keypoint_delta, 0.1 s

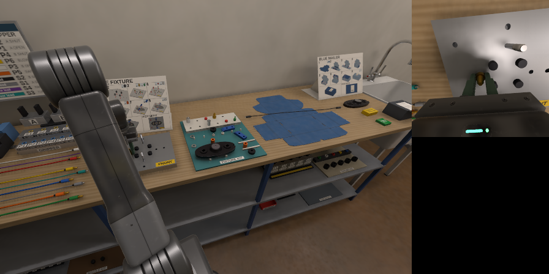R -356 584 601, 0 100 0, 96 0 29, 21. Camera 627, 0 63 77, 100 0 0

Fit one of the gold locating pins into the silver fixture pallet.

R500501500486499495515499504
